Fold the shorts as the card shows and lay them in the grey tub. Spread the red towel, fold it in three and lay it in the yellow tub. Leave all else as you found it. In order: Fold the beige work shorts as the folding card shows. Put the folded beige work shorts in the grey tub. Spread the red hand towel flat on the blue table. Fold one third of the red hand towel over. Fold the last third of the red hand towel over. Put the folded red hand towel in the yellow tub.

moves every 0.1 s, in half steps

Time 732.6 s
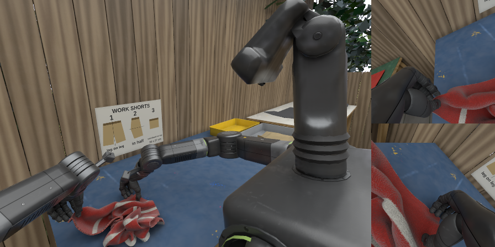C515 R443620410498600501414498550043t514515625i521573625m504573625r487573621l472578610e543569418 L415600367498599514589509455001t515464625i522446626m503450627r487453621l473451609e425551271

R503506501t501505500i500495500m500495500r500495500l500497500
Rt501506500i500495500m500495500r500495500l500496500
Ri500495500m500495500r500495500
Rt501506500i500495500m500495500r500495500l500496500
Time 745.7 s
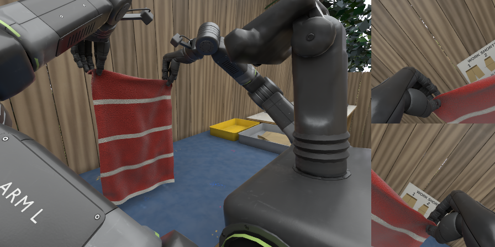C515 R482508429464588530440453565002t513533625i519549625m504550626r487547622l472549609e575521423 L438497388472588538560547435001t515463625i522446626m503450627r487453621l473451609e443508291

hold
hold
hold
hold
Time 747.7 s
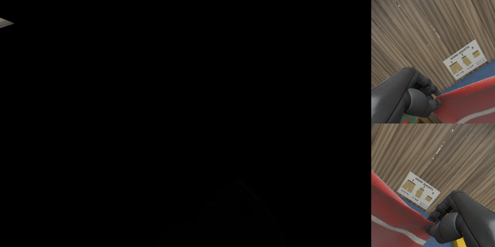C515 R548508391464588531440453565002t513533625i519549625m504550626r487547622l472549609e640521385 L504496350472588538560547435001t516464625i523446627m502450627r487453621l473451609e508508253

B468491499
B479494500
B489497500
hold
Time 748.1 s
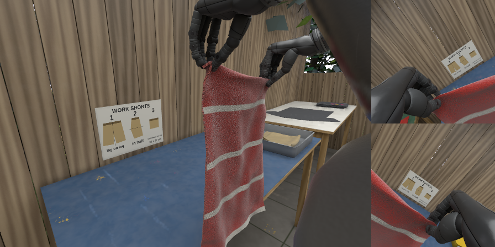C515 R558507385464588531440453565002t513533625i519549625m504550626r487547622l472549609e649521380 L513496345472588538559547435001t516464625i523446627m502450627r487453621l473451609e517508248

hold
hold
hold
hold
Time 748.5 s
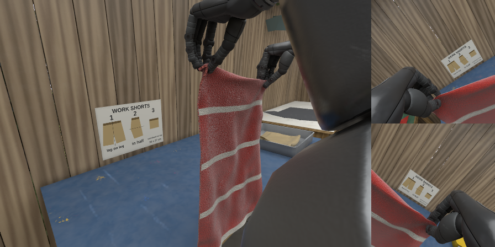C515 R556508386465588530440454565002t513533625i519549625m504550626r487547622l472549609e649521380 L511497346472588538560547435001t516464625i523446627m502450627r487453621l473451609e517508248

hold
hold
hold
hold
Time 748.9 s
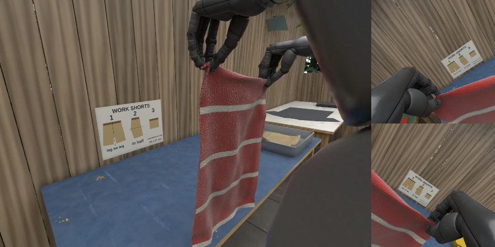C515 R557508386464588531440453565002t513533625i519549625m504550626r487547622l472549609e649521380 L512496345472588538560547435001t516464625i523446627m502450627r487453621l473451609e517508248

hold
R503500497 L503500497
R503502497 L503504497
R501508499 L503510497
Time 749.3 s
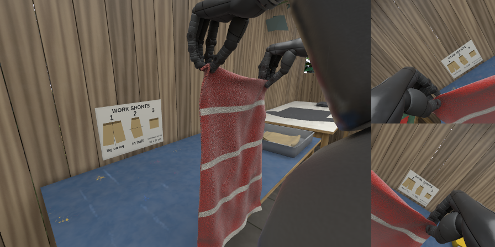C515 R557508386464588531440453565002t513533625i519549625m504550626r487547622l472549609e649522380 L512497345472588538560547435001t515464625i523446627m502450627r487453621l473451609e516509248

R501514499 L501514499
R501518499499500499500 L501518499499500499500
R501520499 L501522499
R501524499 L501528499499500499500
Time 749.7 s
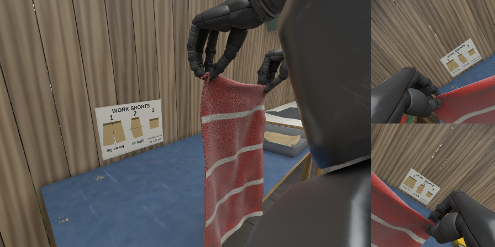C515 R557513386465589530440454566002t513533625i519549625m504550626r487547622l472549609e650524381 L512502345473589538560546435001t515464625i523446627m502450627r487453621l473451609e515511247

R501530499499500499500 L501532499499500499500
R500536500 L500538500499500499500
R500538500497500497500 L500542500499500499500
R499542499 L500546500497500497500
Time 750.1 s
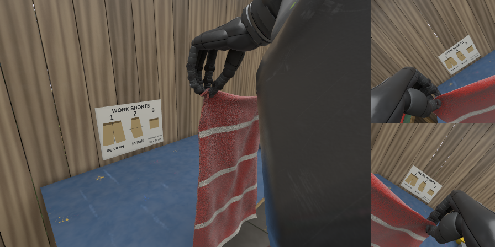C515 R556520386466590529439456566002t513533625i519549625m504550626r487547622l472549609e651528383 L512510346474589537561545434001t515464625i523446626m502450627r487453621l473451609e512514246

R499544501499500499500 L499548501497500497500e490514496
R499548501498500496500 L499550501497500497500
R499548501 L500550503497500497500
R497548500497498497500e506522508 L500550503497500497500
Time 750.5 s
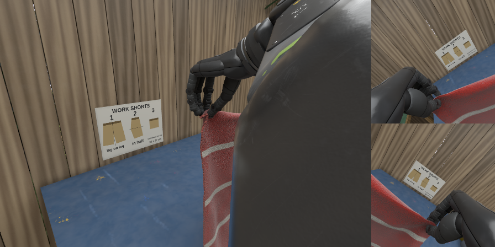C515 R556531387468591528439458567002t513533625i519549625m504550626r487547622l472549609e652533385 L512521346475591535561542433001t515464625i523446626m502450627r487453621l473451609e510518245

R497546503e506522505 L497550503497500497500
R497544503497500497500e504522507 L496550504496500496500
R497544503496500496500e500522506 L495548506496500496500
R496548504496500496500e499520504 L493550507494500495500
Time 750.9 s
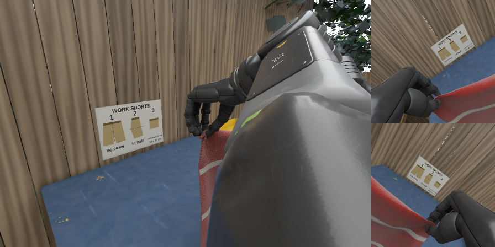C515 R555542387470592525437461567002t513533625i519549625m504550626r487547622l472549609e653538386 L511533348478592532563539432001t515464625i523446626m502450627r487453621l473451609e507523246

R495546506496500496500 L490548510494500495500
R493546507496500496500 L489548512496500496500
R492546509496500496500 L488550513496500496500
R492546509496500496500 L486548515496500496500
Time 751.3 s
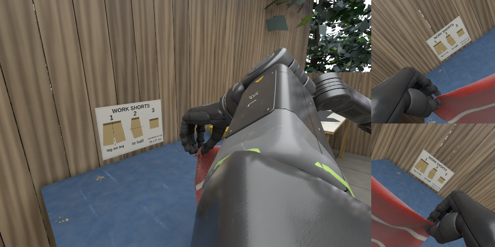C515 R553552389473594522436465569002t513533625i519549625m504550626r487547622l472549609e653542387 L508544350481594528564533431001t515464625i523446626m502450627r487453621l473451609e506528248

R492546509496500496500 L485546516496500496500e496518513
R490544510496500496500 L485546516496500496500e498514511
R489544512496500496500e493518502 L485548516496500496500
R489544512496500496500e494512500 L484544518496500496500
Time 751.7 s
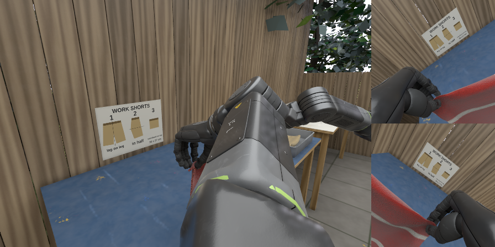C515 R551563392476595519435470570002t513533625i519549625m504550626r487547622l472549609e652547388 L505555354484596525565529430001t515464625i523446626m502450627r487453621l473451609e505532250

R488544510496500496500 L482544516496500496500
R489544512496500496500 L482544516496498496500
R488544513496500496500 L484544518496500496500
R486542515496500496500 L484542520496500496500
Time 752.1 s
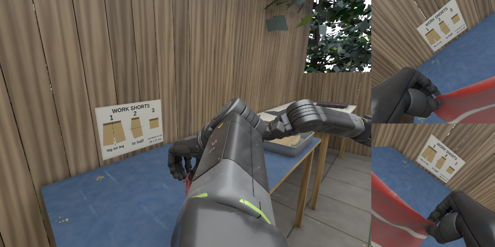C515 R548573395479597515434474571002t513533625i519549625m504550626r487547622l472549609e650551388 L501565358488597521566524429001t515464625i523446626m503450627r487453621l473451609e504536254

R486540515494500495500 L481542520494500497500
R486538515494500495500 L481540520494500497500
R485538516497500494500 L481540520496500496500
R484540518497500494500 L477538522496500496500
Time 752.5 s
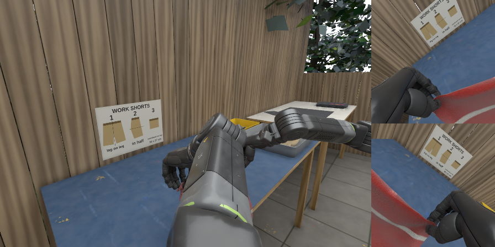C515 R545582398483598512433480572002t513533625i519549625m504550626r487547622l472549609e647555388 L497575363490598517567519428001t515464625i523447626m503450627r487453621l473451609e505541259

R482538519496500496500 L477538522496500496500
R482536519496500496500 L478536523497498497500
R484532518496502496500 L480532522497498497500
R485526516498500496500e480504495 L482526519496500499500e511508527
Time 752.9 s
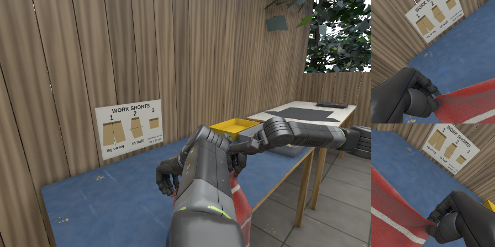C515 R541590402487599508433485573002t513533625i519549625m504550626r487547622l472549609e643558387 L492583368493599514568515428001t515464625i523447626m503450627r487453621l473451609e506545264

R485522513498500496500 L484524518496500499500
R488518513497500497500 L485518513499500499500
R490518510497500497500 L489516512499500499500
R492514509 L490514510499500499500
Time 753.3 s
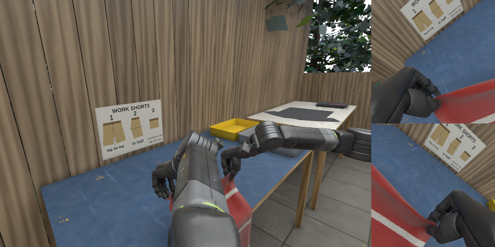C515 R538596406489599506432488573002t513533625i519549625m504550626r487547622l472549609e639559386 L488588372495599511568512427001t515464625i523447626m503451627r487453621l473451609e508547269

R493510507499500499500 L492510509
R496506504 L495506506500500500500
R497502503 L497502503
R500500500 L499500499
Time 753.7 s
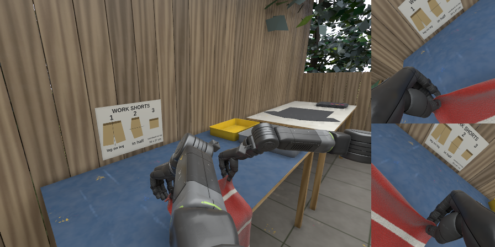C515 R536598407490599505432489573002t513533625i519549625m504550626r487547622l472549609e638560385 L487590374495599511568511427001t515464625i523447626m503451627r487453621l473451609e509548271

hold
hold
hold
hold
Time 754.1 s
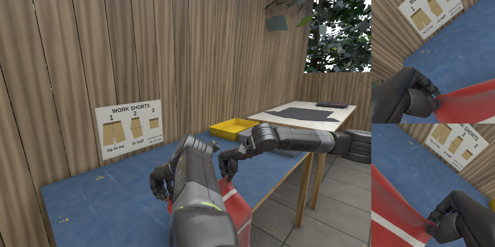C515 R536598407490599505432489573002t513533625i519549625m504550626r487547622l472549609e638560385 L487590374495599511568511427001t515464625i523447626m503451627r487453621l473451609e509548271

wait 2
L500498497
hold
L500498497499500499500
hold
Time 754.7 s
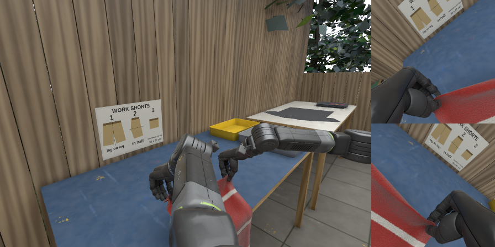C515 R536598407490599505432489573002t513533625i519549625m504550626r487547622l472549609e638560385 L486590373496599510568510427001t515464625i523447626m503451627r487453621l473451609e509548271

E500501
R501498499 E500516
L503496497 E500542
E500567
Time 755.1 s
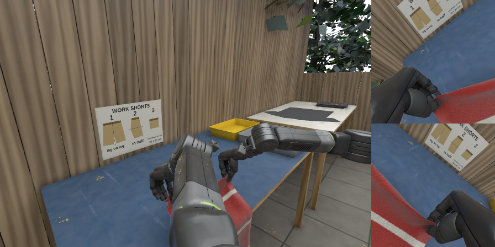C515 R536598407490599505432489573002t513533625i519549625m504550626r487547622l472549609e638560385 L487590373496599510568510427001t515464625i523447626m503451627r487453621l473451609e509548271

E500576
E500560
hold
hold
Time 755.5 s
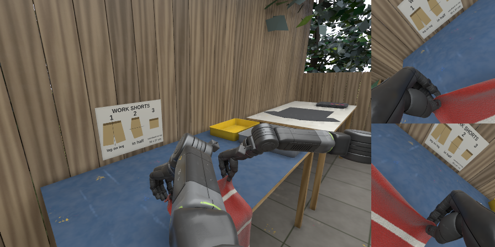C515 R536598407490599505432489573002t513533625i519549625m504550626r487547622l472549609e638560385 L487590373496599510568510427001t515464625i523447626m503451627r487453621l473451609e509548271

hold
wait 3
R501498499 L501500499
R500504500500500497500 L500508500
R500512500 L497518503499500501500
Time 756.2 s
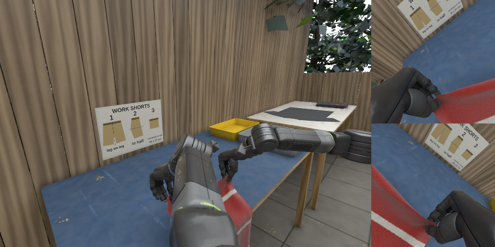C515 R536598407491599505432490573002t513533625i519549625m504550626r487547622l472549609e637560385 L486591374496599510568510427001t515464625i523447626m503451627r487453621l473451609e509549271

R499520501500500497500 L496528504497500500500
R497522503500502497500 L495534506496500499500
R497524503498502496500 L495536506
R499524501498500496500 L495536506497500500500
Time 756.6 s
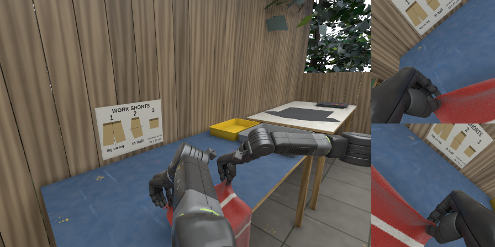C515 R536603408493600505433492574002t513533625i519549625m504550626r487547622l472549609e635562385 L485599375496600508568508427001t515464625i523447626m503451627r487453621l473451609e510552274

R499524501 L495534506496500502500
R499524501500500497500 L495536506496500502500
R499520501498500496500 L495530506497500500500
R499514501500500497500 L497524503e509508514
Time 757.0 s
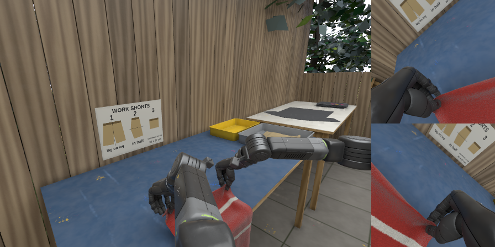C515 R535609409496600504432495573002t513533625i519549625m504550626r487547622l472549609e634565384 L484607377496600505568506427001t515464625i523447626m503451627r487453621l473451609e512556277

R500506500
L500500497
hold
R501498499
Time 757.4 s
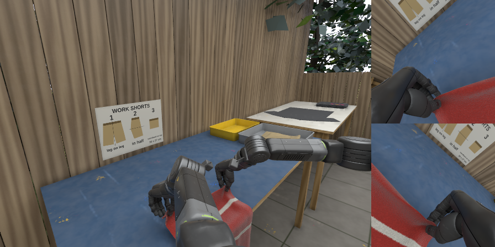C515 R535610409496600504432495573002t513533625i519549625m504550626r487547622l472549609e633565384 L484608377496600505568506427001t515464625i523447626m503451627r487453621l473451609e513556278

hold
B503500500
B509500500
B517500500
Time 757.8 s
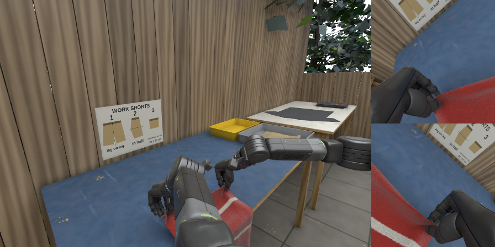C515 R534610410496600504432494573002t513533625i519549625m504550626r487547622l472549609e632565385 L483608378496600505568506427001t515464625i523447626m503451627r487453621l473451609e512556279

B525500500
B532500500
B538500500
B543500500
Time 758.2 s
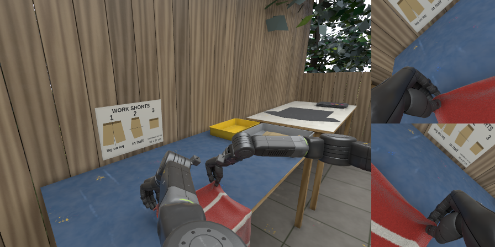C515 R527611418496600504432495573002t513533625i519549625m504550626r487547622l472549609e623565394 L475609386496600505568506427001t515464625i523447626m503451627r487453621l473451609e503557289

B549500500
B553500501
B555500501
Rt505527490 B557500500
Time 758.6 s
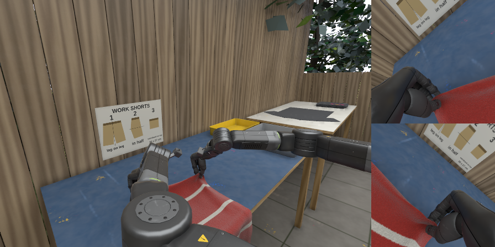C515 R512610434496600504432495573002t513533625i519549625m504550626r487547622l472549609e608565411 L460608402496600505568506427001t515464625i523447626m503451627r487453621l473451609e488557305

B558500500
B557500500
B557500500
B554500500
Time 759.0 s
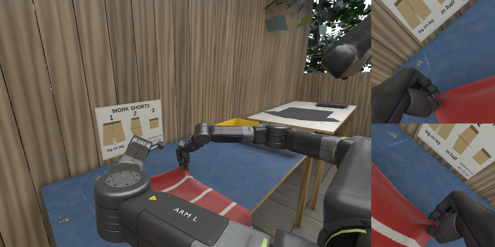C515 R493610454496600504432495573002t513533625i519549625m504550626r487547622l472549609e591565429 L441608422496600505568506427001t515464625i523447626m503451627r487453621l473451609e471556323

B551500500
B546500500
B542500500
B536500501
